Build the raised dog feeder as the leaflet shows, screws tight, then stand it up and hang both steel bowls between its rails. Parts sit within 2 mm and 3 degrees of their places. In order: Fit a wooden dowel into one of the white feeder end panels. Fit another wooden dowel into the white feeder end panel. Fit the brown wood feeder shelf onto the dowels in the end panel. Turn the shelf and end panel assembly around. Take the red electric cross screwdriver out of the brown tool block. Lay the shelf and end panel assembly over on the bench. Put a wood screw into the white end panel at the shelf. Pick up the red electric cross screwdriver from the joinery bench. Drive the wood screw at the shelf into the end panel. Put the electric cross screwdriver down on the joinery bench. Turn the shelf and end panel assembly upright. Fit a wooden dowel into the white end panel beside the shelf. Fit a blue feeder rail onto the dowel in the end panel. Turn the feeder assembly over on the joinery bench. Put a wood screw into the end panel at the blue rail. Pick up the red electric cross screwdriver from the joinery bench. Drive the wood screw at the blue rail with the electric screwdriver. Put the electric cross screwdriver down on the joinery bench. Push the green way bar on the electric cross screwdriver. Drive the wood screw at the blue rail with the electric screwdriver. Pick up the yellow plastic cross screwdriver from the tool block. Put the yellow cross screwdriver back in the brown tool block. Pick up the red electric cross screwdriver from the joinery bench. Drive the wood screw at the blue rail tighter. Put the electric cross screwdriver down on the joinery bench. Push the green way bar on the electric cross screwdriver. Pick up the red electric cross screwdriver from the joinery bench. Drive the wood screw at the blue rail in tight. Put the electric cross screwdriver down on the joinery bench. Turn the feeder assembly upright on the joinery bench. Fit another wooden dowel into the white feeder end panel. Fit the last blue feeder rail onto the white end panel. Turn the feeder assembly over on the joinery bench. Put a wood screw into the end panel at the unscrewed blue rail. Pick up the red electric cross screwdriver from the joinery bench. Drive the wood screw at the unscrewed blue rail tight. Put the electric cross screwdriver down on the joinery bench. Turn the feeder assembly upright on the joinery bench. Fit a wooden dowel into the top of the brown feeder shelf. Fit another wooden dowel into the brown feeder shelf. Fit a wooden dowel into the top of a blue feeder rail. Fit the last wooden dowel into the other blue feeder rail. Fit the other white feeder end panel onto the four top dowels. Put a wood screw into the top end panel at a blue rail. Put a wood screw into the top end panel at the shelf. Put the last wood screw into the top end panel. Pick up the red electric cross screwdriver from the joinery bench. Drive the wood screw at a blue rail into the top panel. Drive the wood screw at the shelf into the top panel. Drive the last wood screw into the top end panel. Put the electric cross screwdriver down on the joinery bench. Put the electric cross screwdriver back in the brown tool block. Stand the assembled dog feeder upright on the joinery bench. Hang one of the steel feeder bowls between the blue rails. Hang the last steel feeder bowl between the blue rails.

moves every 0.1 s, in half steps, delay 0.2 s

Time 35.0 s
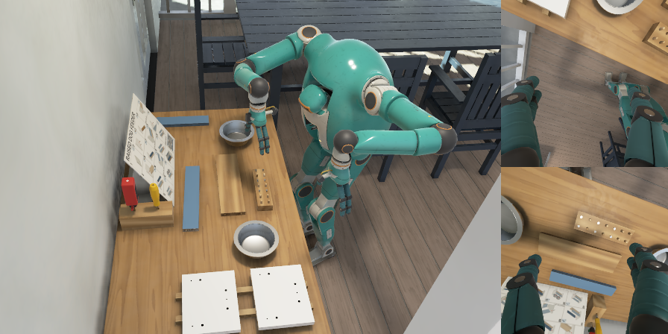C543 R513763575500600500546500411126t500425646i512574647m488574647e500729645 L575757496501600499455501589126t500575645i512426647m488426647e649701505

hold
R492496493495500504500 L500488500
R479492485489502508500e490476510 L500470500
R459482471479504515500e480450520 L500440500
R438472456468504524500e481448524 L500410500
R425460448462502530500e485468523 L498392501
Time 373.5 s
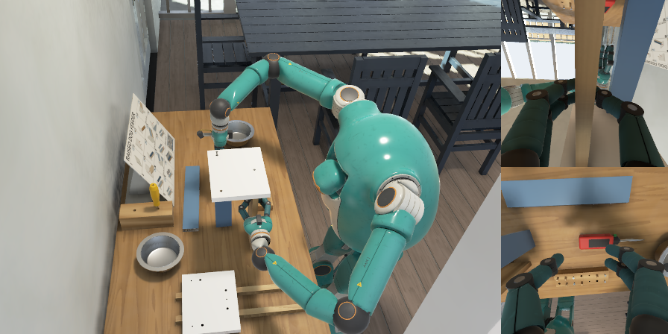C543 R478776560498600503485497599061t500460646i512539646m488539646e526706615 L510763495488500599401500488011t500515645i512486646m488487646e569748386

R509526513505444494500
R509524513505444494500
R508524511505444494500
R508526511505444494500
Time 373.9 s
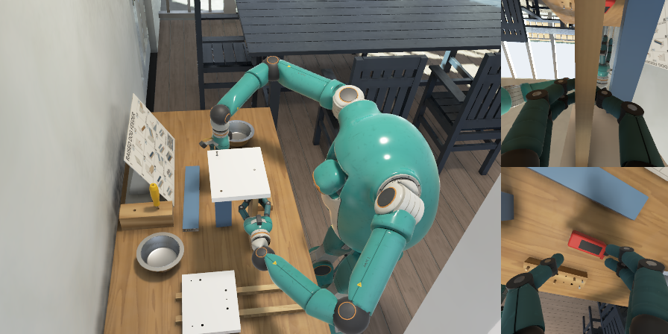C543 R479783563500600506446495584061t500460646i512539646m488539646e527709616 L510763495488500599401500488011t500515645i512486646m488487646e569748386

R508526511505444494500
R507524510505442494500
R507524510506444495500e498502497
R508524511506444495500
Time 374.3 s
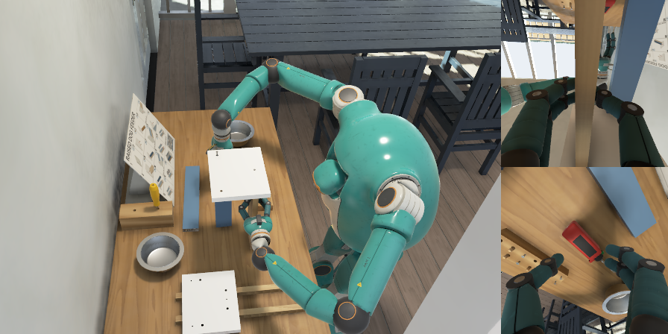C543 R481788566501599510416496554061t500460646i512539646m488539646e527712616 L510763495488500599401500488011t500515645i512486646m488487646e569748386

R508524511505444494500
R507522510505450494500
R506518508504458495500
R505512506502470496500
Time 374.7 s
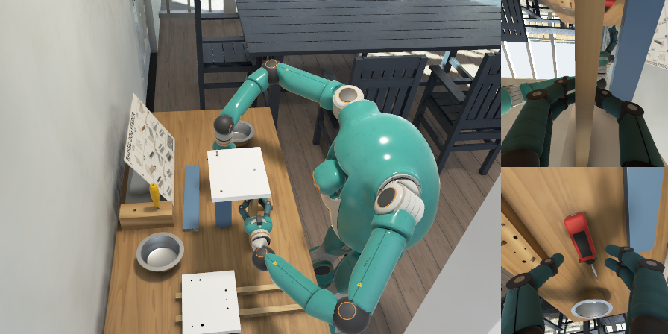C543 R482794568500599515401498515061t500460646i512539646m488539646e527713616 L510763495488500599401500488011t500515645i512486646m488487646e569748386

R504508505503482498500
R502504503502490499500
hold
hold
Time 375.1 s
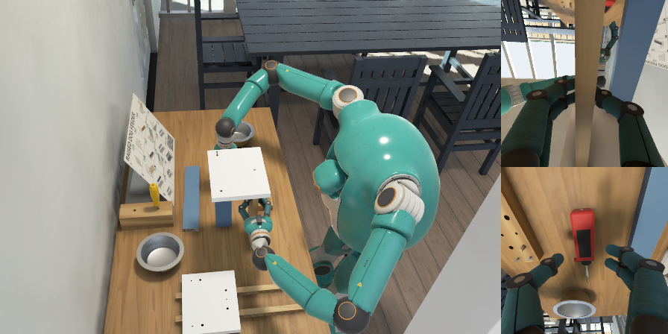C543 R483796569499599517400500495061t500460646i512539646m488539646e527714616 L510763495488500599401500488011t500515645i512486646m488487646e569748386

hold
hold
hold
R500500500
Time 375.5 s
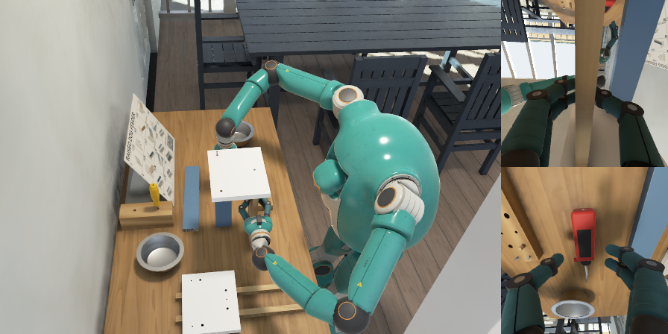C543 R483796569499599517400500494061t500460646i512539646m488539646e527714616 L510763495488500599401500488011t500515645i512486646m488487646e569748386

hold
hold
R500514503
R499530506500498500500
R500550507
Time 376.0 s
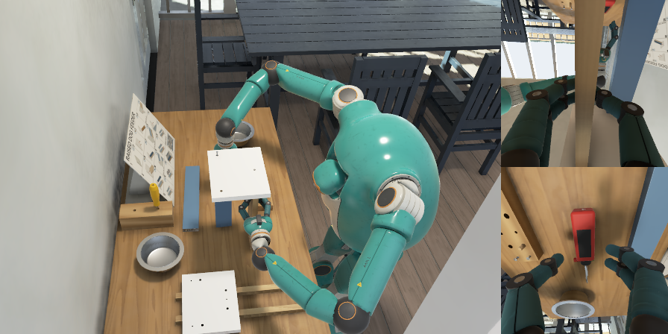C543 R483797570499599517400500494061t500460646i512539646m488539646e527714616 L510763495488500599401500488011t500515645i512486646m488487646e569748386

R499562508
R500558510501500502500
R502548509
R499530506
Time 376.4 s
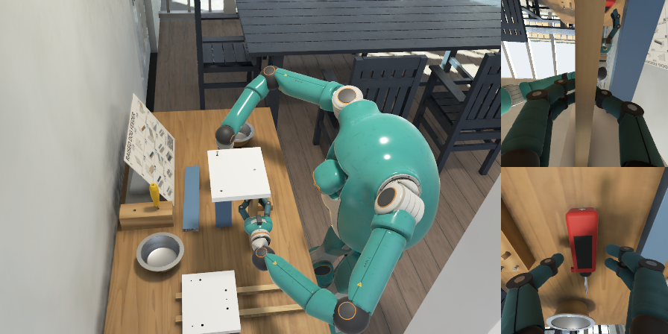C543 R483808571499599517400501493062t500460646i512539646m488539646e526719615 L510763495488500599401500488011t500515645i512486646m488487646e569748386

R500516503
R500506500
hold
R500500500
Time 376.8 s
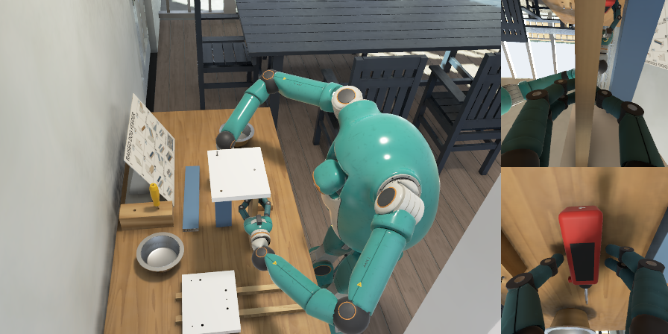C543 R483813572499599517400500493062t500460646i512539646m488539646e526723615 L510763495488500599401500488011t500515645i512486646m488487646e569748386

hold
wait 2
Rt500505500i500495500m500495500
hold
Rt500505500i500495500m500495500
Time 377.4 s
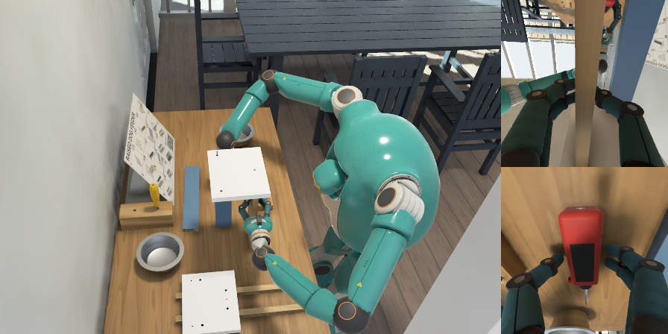C543 R483814572499599517400500493061t500460646i512539646m488538646e526723615 L510763495488500599401500488011t500515645i512486646m488487646e569748386

Rt500505500i500495500m500495500
Rt500505500i500495500m500495500
Rt500505500i500495500m500495500
Rt500506500i500495500m500495500
